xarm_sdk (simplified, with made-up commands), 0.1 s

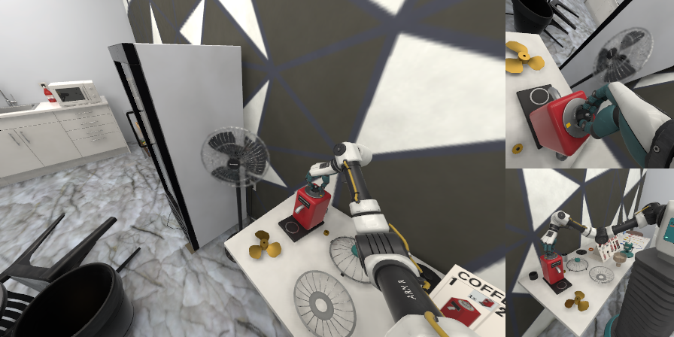R 573 -435 236, 13 -11 -99, 65 76 0, 20, tips 17 26 124, 24 62 126, 6 61 126, -10 43 56, -22 42 50. Base. Camera 83 -27 726, 80 -20 -57, -24 -97 0
arm.set_servo_cartesian([572.6, -434.8, 235.9, -179.9, 9.9, 139.8])
arm.set_gripper_position(178)
arm.move_thumb(16.8, 26.3, 124.5)
arm.move_index(24.3, 61.6, 125.8)
arm.move_middle(6.5, 61.1, 125.8)
arm.move_ring(-10.0, 43.2, 55.6)
arm.move_little(-21.7, 41.6, 50.5)
base.move(0.0, 0.0, 0.0)

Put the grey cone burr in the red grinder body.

arm.set_servo_cartesian([572.4, -434.8, 250.6, -179.8, 9.9, 139.8])
arm.set_gripper_position(333)
arm.move_thumb(15.8, 16.3, 124.5)
arm.move_index(24.3, 73.6, 125.9)
arm.move_middle(6.5, 75.1, 125.8)
arm.move_ring(-10.0, 42.2, 57.6)
arm.move_little(-20.9, 40.8, 51.1)
base.move(0.1, 0.0, 0.0)
